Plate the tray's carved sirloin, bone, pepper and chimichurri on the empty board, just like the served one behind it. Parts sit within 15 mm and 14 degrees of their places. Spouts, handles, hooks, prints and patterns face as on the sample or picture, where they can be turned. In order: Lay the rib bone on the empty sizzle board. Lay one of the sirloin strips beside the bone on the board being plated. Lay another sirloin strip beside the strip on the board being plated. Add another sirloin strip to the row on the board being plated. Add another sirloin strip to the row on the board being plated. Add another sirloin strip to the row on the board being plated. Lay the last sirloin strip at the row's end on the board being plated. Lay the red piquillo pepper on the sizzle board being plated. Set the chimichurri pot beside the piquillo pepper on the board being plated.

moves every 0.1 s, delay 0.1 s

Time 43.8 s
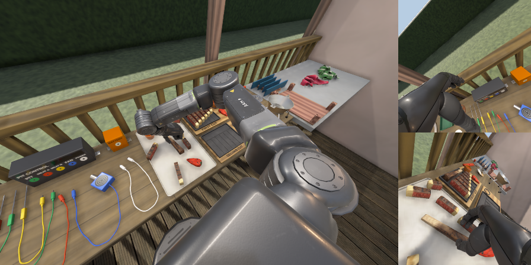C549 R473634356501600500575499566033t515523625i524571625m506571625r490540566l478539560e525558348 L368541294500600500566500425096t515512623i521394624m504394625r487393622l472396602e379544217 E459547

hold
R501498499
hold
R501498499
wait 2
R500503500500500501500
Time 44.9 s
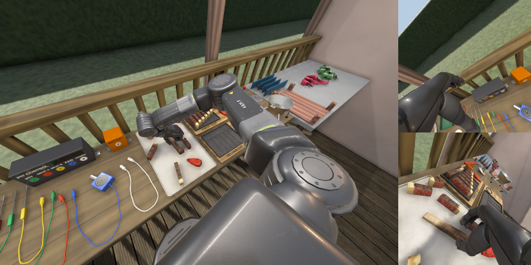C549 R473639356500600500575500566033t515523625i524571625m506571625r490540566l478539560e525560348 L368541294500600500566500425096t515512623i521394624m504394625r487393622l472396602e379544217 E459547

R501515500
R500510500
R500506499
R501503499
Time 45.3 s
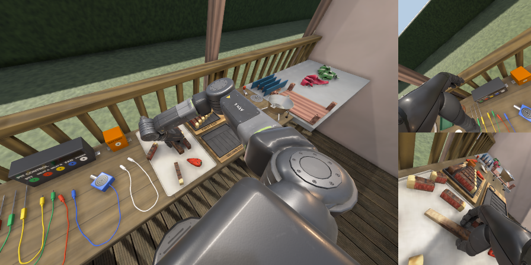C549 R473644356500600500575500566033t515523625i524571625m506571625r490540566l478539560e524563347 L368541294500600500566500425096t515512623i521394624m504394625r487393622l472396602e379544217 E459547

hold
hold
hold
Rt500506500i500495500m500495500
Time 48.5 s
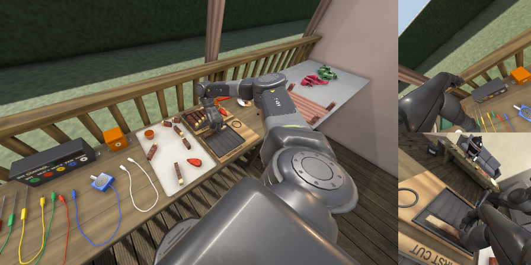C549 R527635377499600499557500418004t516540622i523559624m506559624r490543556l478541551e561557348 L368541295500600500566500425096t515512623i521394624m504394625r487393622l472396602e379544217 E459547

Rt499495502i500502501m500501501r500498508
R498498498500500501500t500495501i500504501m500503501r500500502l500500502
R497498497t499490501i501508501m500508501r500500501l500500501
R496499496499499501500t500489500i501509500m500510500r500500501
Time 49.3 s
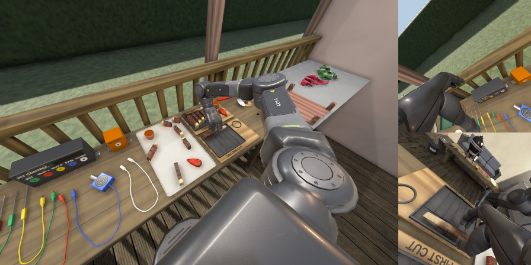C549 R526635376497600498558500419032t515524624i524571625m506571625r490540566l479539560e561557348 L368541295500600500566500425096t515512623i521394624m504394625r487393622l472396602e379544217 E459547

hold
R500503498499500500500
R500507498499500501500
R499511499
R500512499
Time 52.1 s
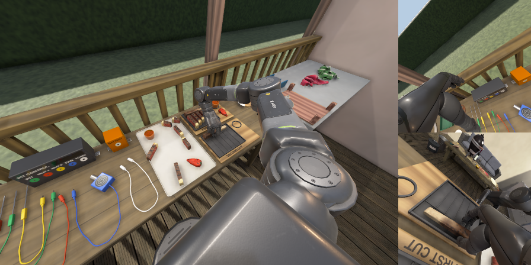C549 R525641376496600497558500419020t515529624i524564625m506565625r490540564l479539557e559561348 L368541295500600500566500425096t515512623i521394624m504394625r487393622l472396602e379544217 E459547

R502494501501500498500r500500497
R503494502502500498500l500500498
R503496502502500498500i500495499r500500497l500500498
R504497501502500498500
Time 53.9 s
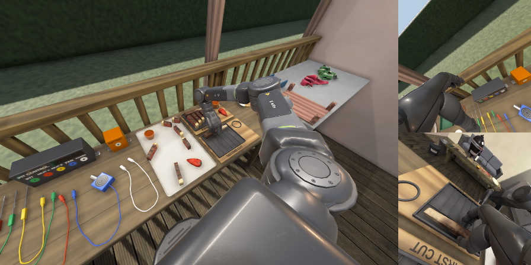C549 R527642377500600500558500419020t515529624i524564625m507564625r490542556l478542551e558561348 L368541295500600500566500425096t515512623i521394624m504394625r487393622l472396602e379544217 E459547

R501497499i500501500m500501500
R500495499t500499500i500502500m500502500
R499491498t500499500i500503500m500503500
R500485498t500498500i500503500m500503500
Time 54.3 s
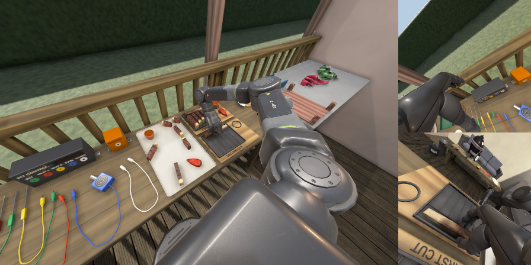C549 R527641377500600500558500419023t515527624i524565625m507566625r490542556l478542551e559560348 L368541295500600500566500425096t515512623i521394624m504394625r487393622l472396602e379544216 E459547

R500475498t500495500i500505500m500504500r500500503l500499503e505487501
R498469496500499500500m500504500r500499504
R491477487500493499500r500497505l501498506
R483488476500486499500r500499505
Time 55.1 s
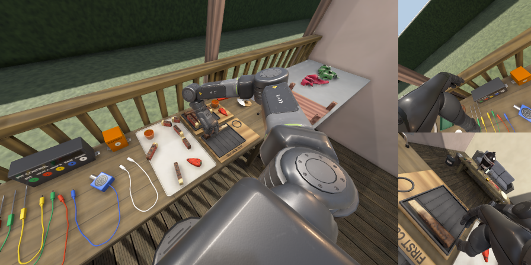C549 R516629362500600500580500440034t515522624i524571625m507571625r490540564l478540557e559553348 L368541294500600500566500425096t515512623i521394624m504394625r487393622l472396602e379544217 E459547

R460501445499467500500e458496505
R461503445499468500500e447492503
R462505446500468500500e443494500
R463508447500468500500l500500501
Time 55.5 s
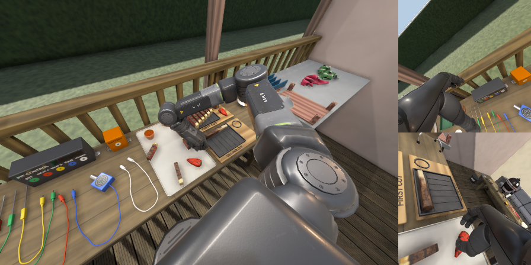C549 R500630340500600500599500485034t515522624i524571625m507571625r490540566l478539559e542552351 L368541295500600500566500425096t515512623i521394624m504394625r487393622l472396602e379544217 E459547

R465510451499470500500
R470509457499474500500e446505487
R481506471499483500500e461497488
R490503484500491501500e477493492
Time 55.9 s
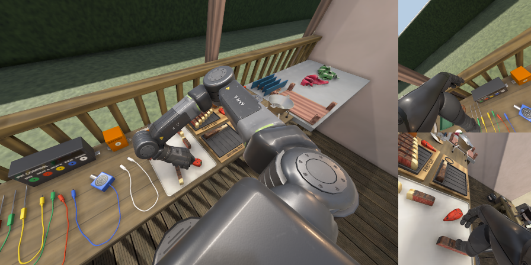C549 R486634319501600500596499528034t515522624i524571625m507571625r490540566l478539560e519554347 L368541294500600500566500425096t515512623i521394624m504394625r487393622l472396602e380544217 E459547

R497501495500497501500
hold
hold
hold
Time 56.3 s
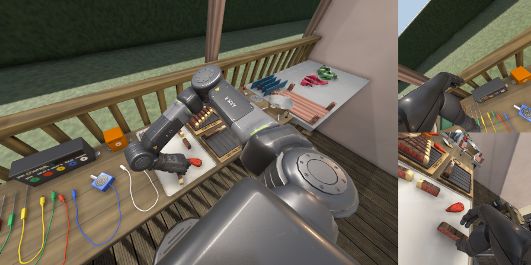C549 R482635315501600500593499536034t515522624i524571625m507571625r490540566l478539560e512553345 L368541295500600500566500425096t515512623i521394624m504394625r487393622l472396602e379544217 E459547

hold
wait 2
R502499500
hold
hold
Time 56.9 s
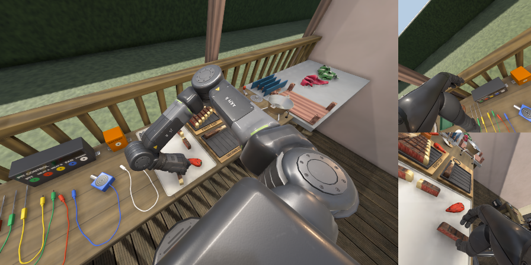C549 R482635315500600500593500535034t515522624i524571625m507571625r490540566l478539560e512553345 L368541295500600500566500425096t515512623i521394624m504394625r487393622l472396602e379544217 E459547

R501500500
hold
R501502500t500503500i499498500m500499500
R501506500t500507499i499496499m500497499r500500498l501500498
R501510500t500501500i500499500m500499500r500500499l501500500
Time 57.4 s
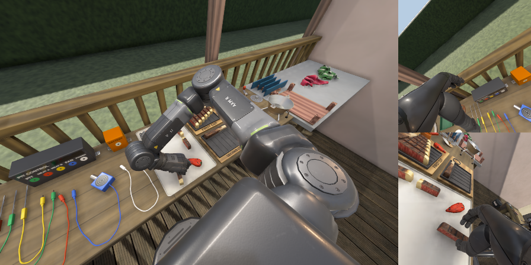C549 R483636316500600500594500535033t515523624i524571625m507571625r490540566l478539560e513553345 L368541295500600500566500425096t515512623i521394624m504394625r487393622l472396602e379544217 E459547

R501513500i500501500r500500501
R501513500r500500501
R501510500
R501505499t500499500
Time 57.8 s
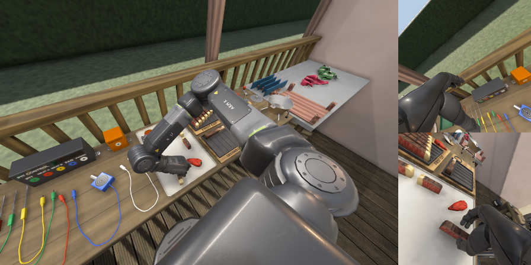C549 R483640316501600500594499535030t515525624i524569625m507570625r490540566l479539560e512556345 L368541295500600500566500425096t515512623i521394624m504394625r487393622l472396602e379544217 E459547

hold
hold
hold
Rt500505500i500495500m500495500
Rt500511500i500489500m500489500
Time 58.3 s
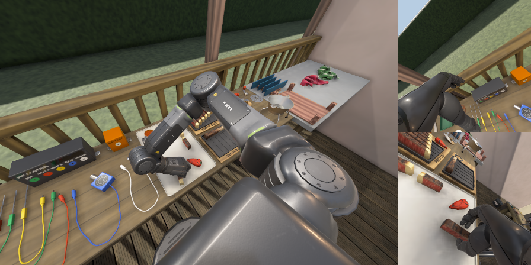C549 R483642316500600500594499535032t515523624i523570625m507570625r490540566l479539560e511557344 L368541295500600500566500425096t515512623i521394624m504394625r487393622l472396602e379544217 E459547

Rt500503500i500499500m500499500
Rt501508498i500497499m499497499r500500497l500500498
Rt500502500i500497500m500497500r499500500l500499500
Ri500496500m500495500r500500501
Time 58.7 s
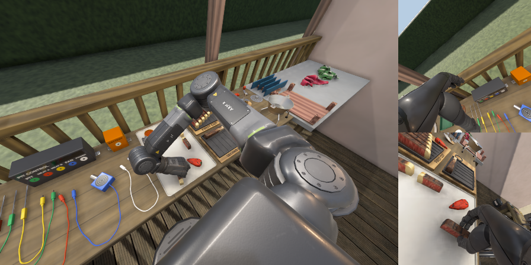C549 R483642316500600500593500535018t515531624i524565625m506565625r490540565l479539559e511557344 L368541295500600500566500425096t515512623i521394624m504394625r487393622l472396602e379544217 E459547

Rt500501501i500496500m500496500l500500501
R501500500i500499500m500499500
Rt500507498i500496499m500496499r500500498l500501499
Rt501510497i499495499m500495498r500500497l501500497
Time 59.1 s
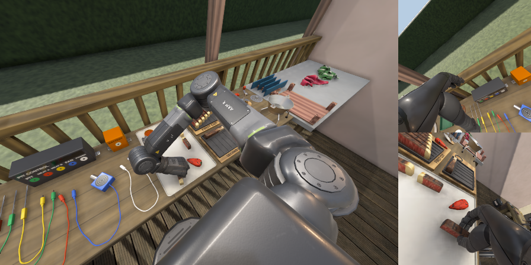C549 R483642316500600500593500535016t515530625i524562625m506562625r490540566l479539560e511557344 L368541295500600500566500425096t515512623i521394624m504394625r487393622l472396602e379544217 E459547

R501496500l501500497
R501489500r500500497
R501477500r500500497l500500497
R502462500
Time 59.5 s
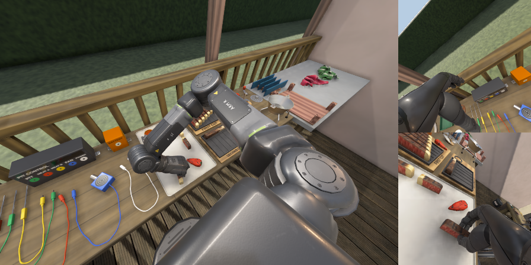C549 R483639316500600500593500535014t515532624i524561626m507561625r490540563l479539557e512556345 L368541295500600500566500425096t515512623i521394624m504394625r487393622l472396602e380544217 E459547

R509460507500499500500r500500497
R523472517499496500500r500500497l500501498
R537486529499494500500l500501498
R548495539500493501500r500501497l500501498e560487510
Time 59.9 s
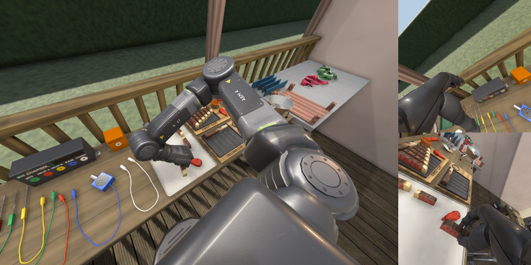C549 R489626321500600499592500539014t515532624i524561626m507561625r490540559l479540554e520547348 L368541294500600500566500425096t515512623i521394624m504394625r487393622l472396602e380544217 E459547

R554499544501492500500l500501498e568490506
R556501545500491500500e573493499
R556503545500491500500r499501499l500501499
R553505543501491500500
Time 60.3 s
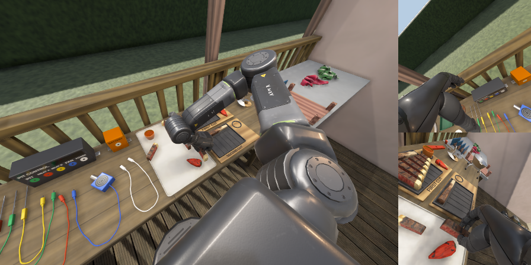C549 R511627339499600499587501550014t515532624i524561626m507561625r490541557l478541551e548543350 L368542295500600500566500425096t515512623i521394624m504394625r487393622l472396602e379544217 E459547

R544506535501492500500r500501499e561512483
R530503524501495500500r500502499e542513485
R516501514
R505499505501499499500
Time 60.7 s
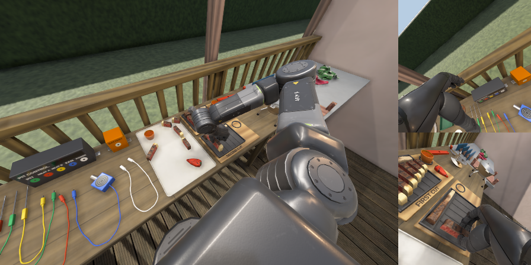C549 R526629353499600499582502558014t515532624i524561626m507561625r490542556l478542551e574546344 L368542295500600500566500425096t515512623i521394624m504394625r487393622l472396602e379544217 E459547

hold
hold
hold
R501499499
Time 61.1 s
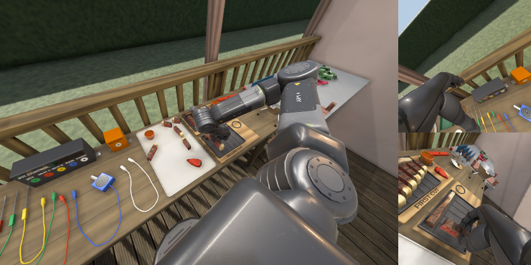C549 R527629354500600499581501558014t515532624i524561626m507561625r490543556l478542551e576547343 L368542295500600500566500425096t515512623i521394624m504394625r487393622l472396602e379544217 E459547

hold
R500503498
R500507498501501500500
R500512498e498510502
R500516499e497512502
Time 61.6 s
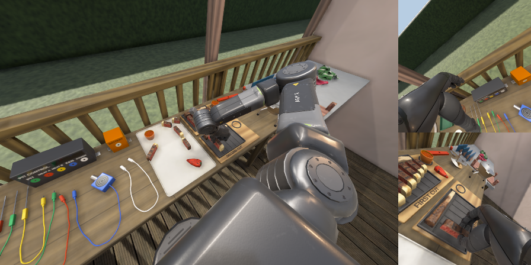C549 R527631353500600500582500558014t515532624i524561626m507561625r490543556l478542551e575547344 L368542295500600500566500425096t515512623i521394624m504394625r487393622l472396602e379544217 E459547

R500516499
R500513499
R500510498
R500505499
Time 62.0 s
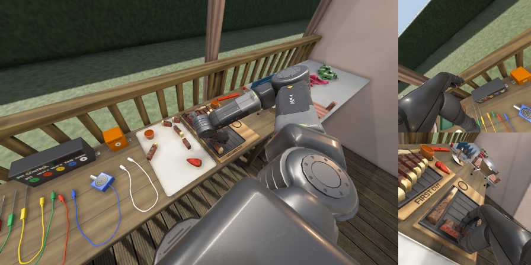C549 R527637353500600500582500557014t515532624i524561626m507561625r490543556l478542551e573551344 L368541295500600500566500425096t515512623i521394624m504394625r487393622l472396602e379544217 E459547

hold
hold
hold
R501497499t500504499i500499499m499499499r500499502l500500501
R500496499t500497500i500505500m500505500r500499504l501498505
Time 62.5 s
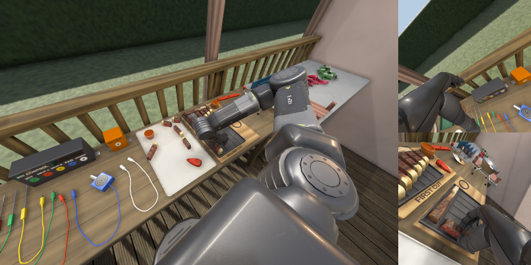C549 R527639353500600500582500557014t515532624i524561626m507561625r490543556l478542551e573551345 L368541295500600500566500425096t515512623i521394624m504394625r487393622l472396602e379544217 E459547

R500495499t500492500i500508500m500509500r500497507
R500491499t500491500i500508500m500509500r500498508l501498506
R500486499m500505500l500499504
R499480498500499500500t500497500l500500503
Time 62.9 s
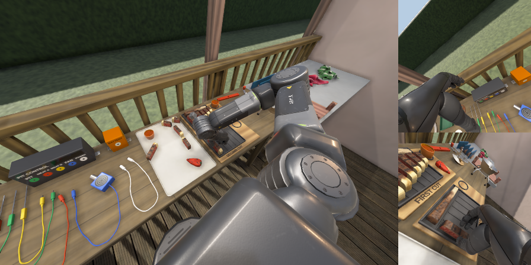C549 R527637353500600500582500557027t515526624i524568626m506569625r490540563l479539556e574550344 L368541295500600500566500425096t515512623i521394624m504394625r487393622l472396602e379544217 E459547

R496477498500497500500
R487483498500489500500r500500501
R474492497500479500500
R458498495500467500500e475494510
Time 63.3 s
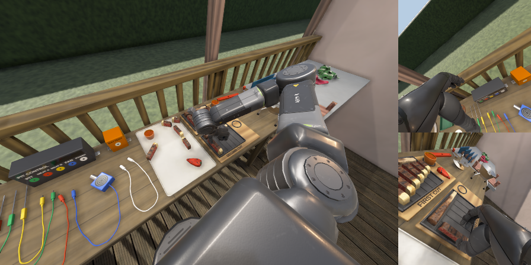C549 R526630353500600500580500560032t515523624i524571625m506570625r490540566l478539559e575548344 L368541295500600500566500425096t515512623i521394624m504394625r487393622l472396602e379544217 E459547

R447499493500457500500e471495510
R441499493500451500500e476500508
R439499493500450501500e480501506
R439499492500449501500
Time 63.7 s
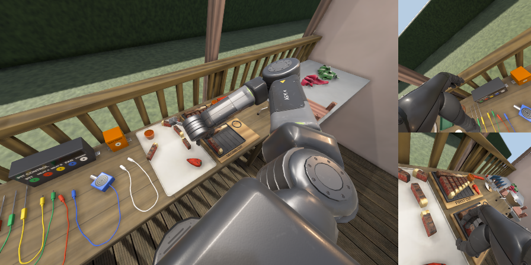C549 R504629351500600500531500595032t515523624i524571625m506570625r490540566l479539559e564547347 L368541295500600500566500425096t515512623i521394624m504394625r487393622l472396602e379544217 E459547

R438498493501449501500
R439499493501450501500
R439501493500450501500e483500503
R438505493500449501500e477502503
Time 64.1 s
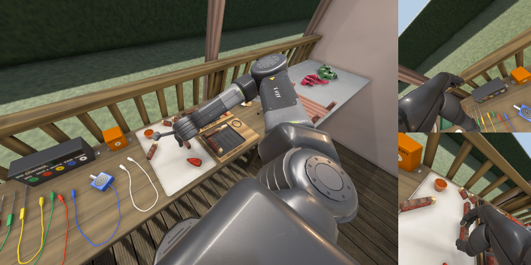C549 R478628348501600500459500591032t515523624i524571625m506570625r490540566l479539559e555545349 L368540294500600500566500425096t515512623i521394624m504394625r487393622l472396602e379543217 E459547

R441508494500451501500e473505503
R448510495500457501500e469503502
R457508496500465501500e466500500
R472505497500477502500e475500499
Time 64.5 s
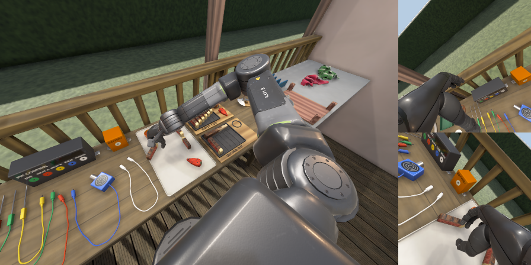C549 R454632345501600500410501543032t515523624i524571625m506570625r490540566l479539559e543546350 L368541294500600500566500425096t515512623i521394624m504394625r487393622l472396602e379544217 E459547

R485503499499488502500e489503500
R496501500499496501500
hold
hold
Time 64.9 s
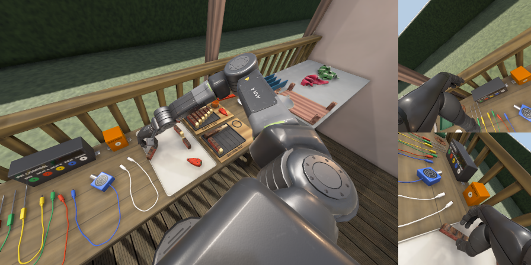C549 R446634344500600500402500521032t515523624i524571625m506570625r490540566l479539559e537546350 L368541294500600500566500425096t515512623i521394624m504394625r487393622l472396602e380544217 E459547

hold
R500504500
R500509500501500500500
R500514500
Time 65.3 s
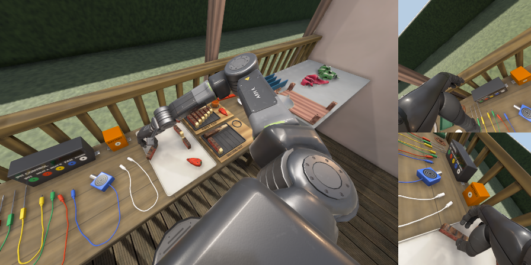C549 R446634344500600500402500522032t515523624i524571625m506570625r490540566l479539559e537546350 L368540294500600500566500425096t515512623i521394624m504394625r487393622l472396602e379543217 E459547

R500515500
R501513499
R501508499
hold
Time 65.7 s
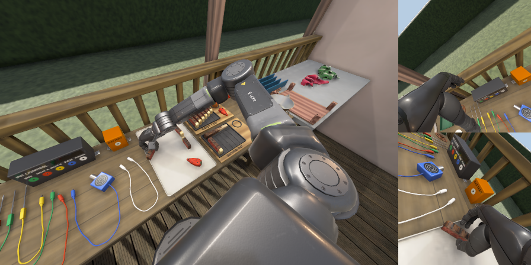C549 R446641344500600500402500521032t515523624i524571625m506570625r490540566l479539559e536551350 L368541294500600500566500425096t515512623i521394624m504394625r487393622l472396602e380543217 E459547

hold
hold
Rt500505500i500494500m500494500
Rt500511500i500489500m500489500
Rt500503500i500498500m500499500r500500499
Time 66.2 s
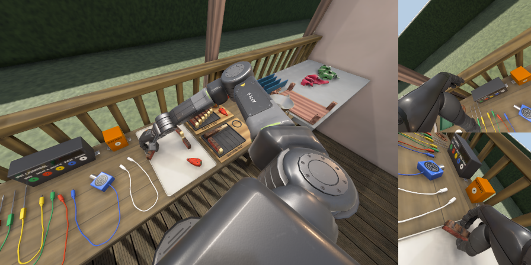C549 R446642344500600500402500521027t515525624i524568626m506568625r490540566l479539559e536552350 L368540294500600500566500425096t515512623i521394624m504394625r487393622l472396602e379543217 E459547

Rt500508499i499496499m500497499r500500497l500500498
Rt500502500i500496500m500496500r500501500l501500500
Rt500503500i500495500m500495500r500500501l500500501
Rt500503500m500496500
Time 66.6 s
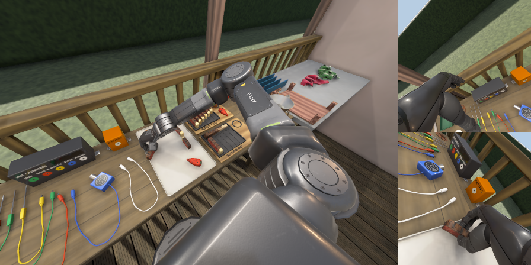C549 R446642345500600500402500521016t515531624i524562626m507562625r490540565l479539559e536552350 L368540294500600500566500425096t515512623i521394624m504394625r487393622l472396602e380543217 E459547

R501500499t500506499
Rt501510497i499495498m500496498r500500497l500500497
Rt501511497m499495498l501500497
R501499499
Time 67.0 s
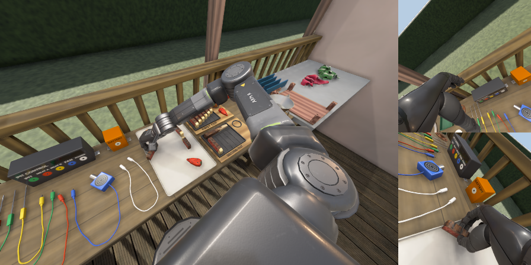C549 R446642345500600500402500521014t515532624i524561626m507561625r490540565l478539558e536552350 L368540294500600500566500425096t515512623i521394624m504394625r487393622l472396602e380543217 E459547

R501497500r500500497l501501498
R501496500r500500497l501501498
R500494499l501500498
R500492499r500500497l500500498
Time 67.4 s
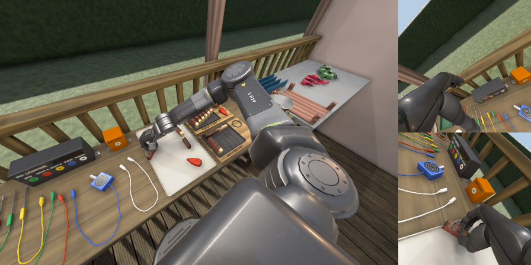C549 R446641344500600500402500521014t515532624i524561625m506561625r490540561l479540555e536551350 L368541294500600500566500425096t515512623i521394624m504394625r487393622l472396602e380543217 E459547

R500490500l500500498
R501489501r500501497l500500498
R501489500l500501498
R501490500r500501498
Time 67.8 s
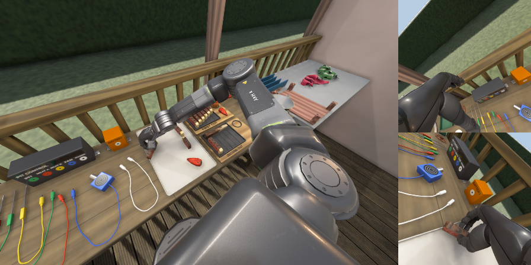C549 R446638344500600500402500521013t516533624i524561625m506561625r490540558l479540553e536549350 L368540294500600500566500425096t515512623i521394624m504394625r487393622l472396602e380543217 E459547

R500490500l500501498
R501492500r499501499
Rl500501499
Rr499501499
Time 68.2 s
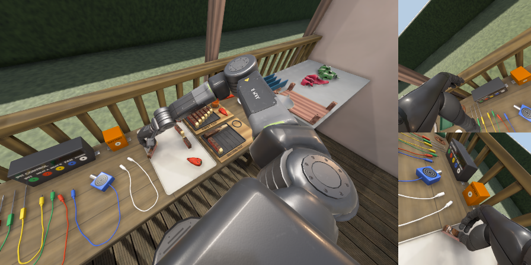C549 R446635345500600500402500521001t516540622i523557624m506557624r490541557l478541551e537547350 L368540294500600500566500425096t515512623i521394624m504394625r487393622l472396602e380543217 E459547

Ri500499500r500502499
Rt499494502i501503501m501502501r500499509l501497509
Rt499498501i500501500m501500500r500498508l501497507
Rt499490502i501506501m501506501r500498508l501498507
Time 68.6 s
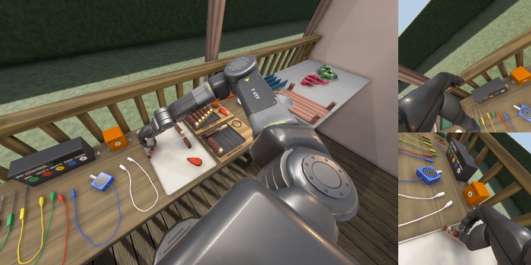C549 R446635345500600500402500521003t516539623i523558624m506558624r490541560l479540555e537547350 L368541294500600500566500425096t515512623i521394624m504394625r487393622l472396602e380543217 E459547

R500498499t500487501i500510501m500511501l500500502 L502500499
R500497499t500484501i500514501m500514501r500500502l500500502 L504502498e499497495
R501497499500501500500l500500501 L508509496e497499487
L513516493e496506485
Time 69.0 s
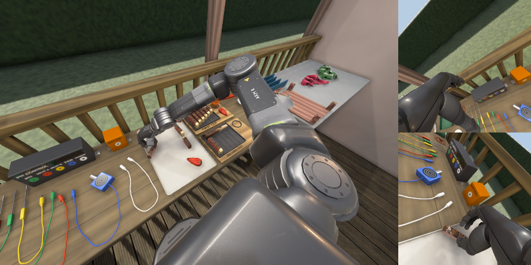C549 R445635345500600500402500522028t515525624i523569625m506569625r490540566l479539559e537547350 L369542294500600500566500425096t515512623i521394624m504394625r487393622l472396602e379544216 E459547

Rt500497500 L521528491
R500498499 L529536489
R501498499500501500500 L538545488
R501499498 L544550488
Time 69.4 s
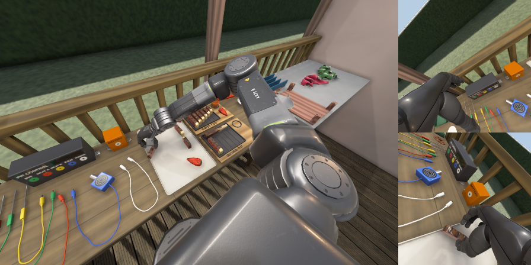C549 R446634344500600500403500522036t515521624i523572625m507572625r490540566l479539560e537547350 L379555290500600500566500425096t515512623i521394624m504394625r487393622l472396602e378549210 E459547

R501499498500501500500 L549554489
L551553490
R501499499500501501500 L552552493e505525505
R501500499 L555552495e505518511
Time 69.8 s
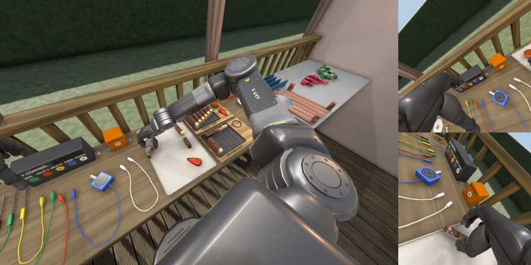C549 R446634344500600500403500524036t515521624i523572625m507572625r490540566l479539560e537547350 L399578286500600500566500425096t515512623i521394624m504394625r487393622l472396602e378562206 E459547

R502501499500501500500 L556550498e507515520
R502503499 L557549499e509514529
R501503499 L559548502e513513538
R500505499 L558546505e518510545
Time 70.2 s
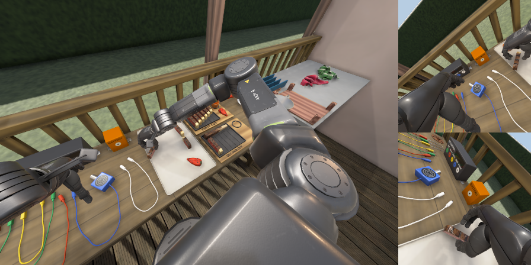C549 R446636344500600500403500525036t515521624i523572625m507572625r490540566l479539560e537548351 L423600286500600500566500425096t515512623i521394624m504394625r487393622l472396602e381569214 E459547

R500505499 L559544509e523507552
R501506499 L559544512e532515554
R501506499 L558542516500501500500e540525550
R500505499 L557541521e546530544
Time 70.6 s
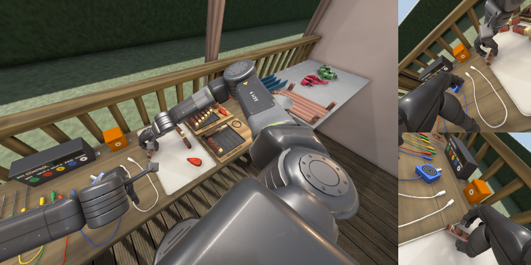C549 R446638344500600500403500525036t515521624i523572625m507572625r490540566l479539560e537550350 L448620290500600500566500425096t515512623i521394624m504394625r487393622l472396602e391574236 E459547

R499505499 L554539527e549528538
R499505499 L549538532
R500505499 L537532537e544528518
R500505498 L525525538e539532506
